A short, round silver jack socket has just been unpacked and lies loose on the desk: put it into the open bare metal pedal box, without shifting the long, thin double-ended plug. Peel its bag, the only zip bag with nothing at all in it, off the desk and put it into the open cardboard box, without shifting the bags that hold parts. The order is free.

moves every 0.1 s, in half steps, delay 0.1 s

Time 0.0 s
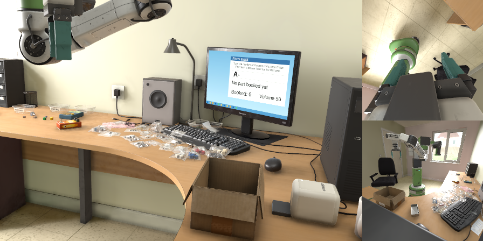C513 R434509424500600500546500411094e476468493

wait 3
R511510524
R524522551500502500500
R535532575500504500500
R540538586500504500460
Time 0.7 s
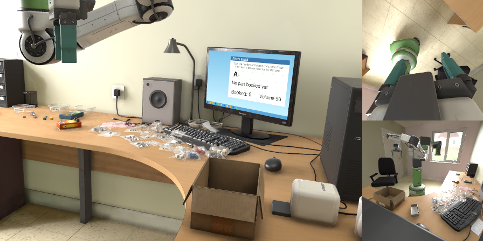C513 R437511429500600500545500411094e477470498

R543542594500504500460
R545542596500504500460e499528621
R545542596502504500460e484514627
R545542596502504500462e479526624
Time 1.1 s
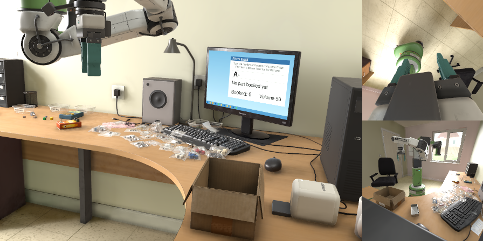C513 R446520448500600499542499409067e480479521

R545542596500504500500e469530623
R545542596500504500500e457522624
R543542596502504500500e451530617
R545542596502504500500e449546607
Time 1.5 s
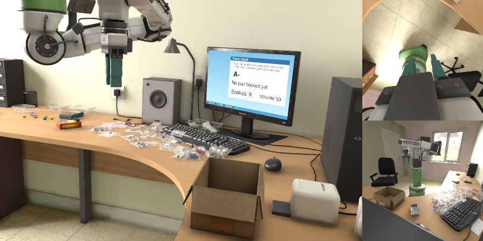C513 R455529468500600499540499408038e473484548

R545542596500504500500e439546601
R545542596500504500500e425522600
R545542596e423520589
R545542596502504498500e424528579
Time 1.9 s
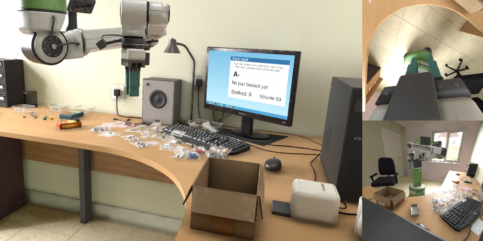C513 R465539491499600499536500407029e455493575

R545542596500504498500
R545542596500504500500
R545542594502504500500
R545544594502504500500
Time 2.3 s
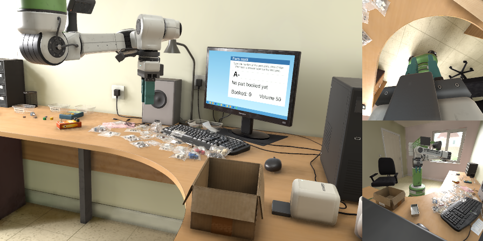C513 R474547509500600499534499406029e443500586

R545542596500504498500e441526535
R545542596500504498500
R545542596500504498500
R545542596500504500500
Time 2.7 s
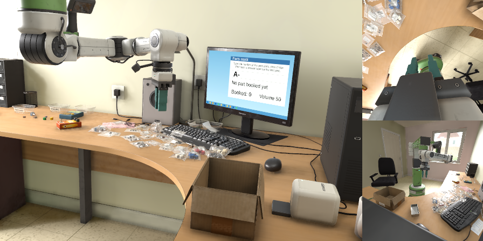C513 R483557530500600500531500405029e431507593

R545542596502504500500
R545542594502504500500e479514507
R547542594500504498500e485512504
R547542596500504498500e490514503
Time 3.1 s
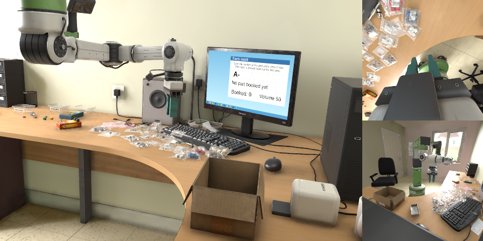C513 R493566550499600499529500404029e424512595

R545544596502504498500e496518500
R545546594
R543550590
R542554586
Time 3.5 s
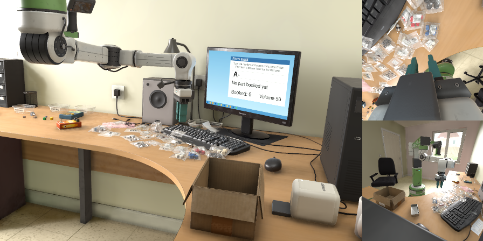C513 R502575571500600500526500403029e423516595

R537556575
R533556560
R523548543
R517534528
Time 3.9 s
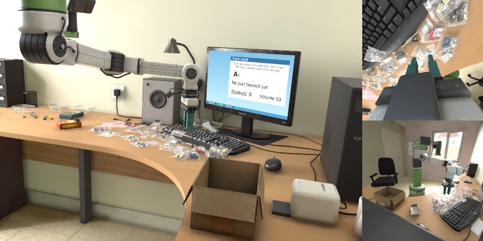C513 R509588587500600500526500403029e427522593

R508516513
R504504502
hold
hold
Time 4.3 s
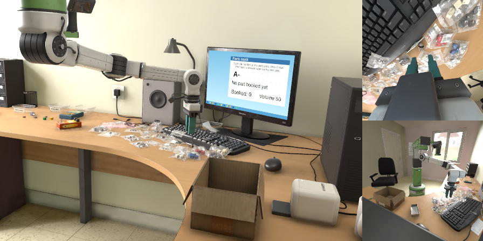C513 R511592591500600500526500403029e429524591

hold
hold
hold
R502498498
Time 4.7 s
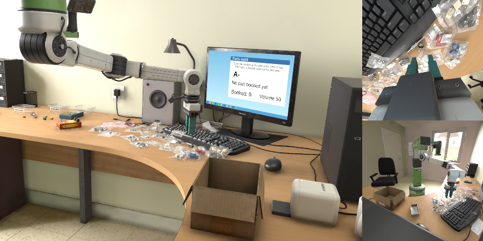C513 R512592591500600500526500403029e429524591

hold
hold
hold
hold
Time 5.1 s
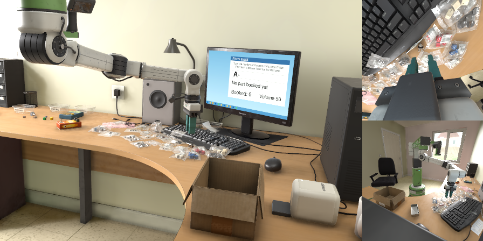C513 R512592591500600500526500403029e430524591

hold
hold
hold
R498514502
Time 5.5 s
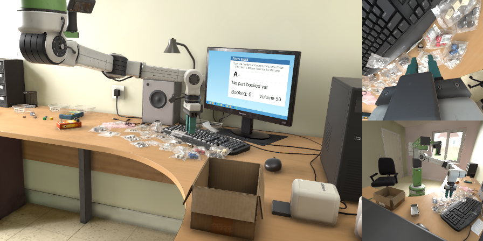C513 R512592591500600500526500403029e430524591

R496530501
R494544501
R494550501
R496550501
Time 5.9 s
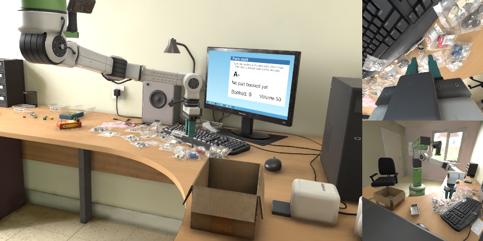C513 R511599591500600500526500403029e429529590

R498544500
R500532498
R500522500
R500510500
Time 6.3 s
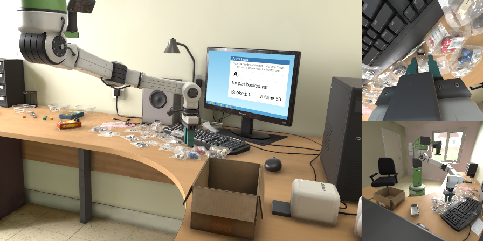C513 R511608591500600500526500403029e430533589

hold
hold
R500498500500502500494
hold
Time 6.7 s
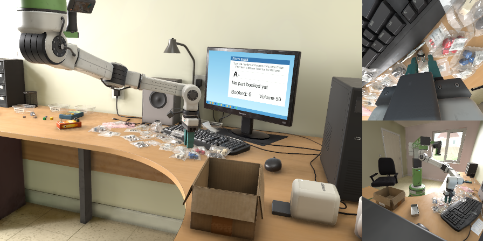C513 R511609591500600500526500403029e430533588

hold
hold
hold
R498500500500500500494
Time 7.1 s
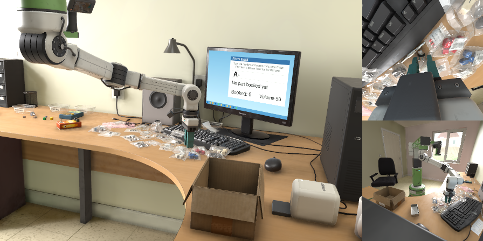C513 R511608591500600500525500403024e430533588

hold
R500500500500500500494
hold
hold
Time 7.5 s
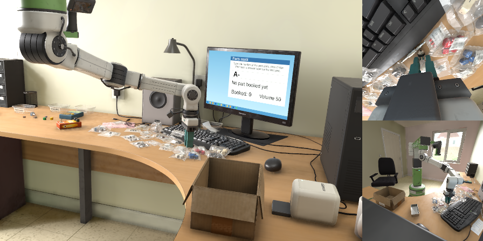C513 R511608591500600500525500403018e429533588

R500494500
R500484500
R500470500e499480508
R500456500e501474510
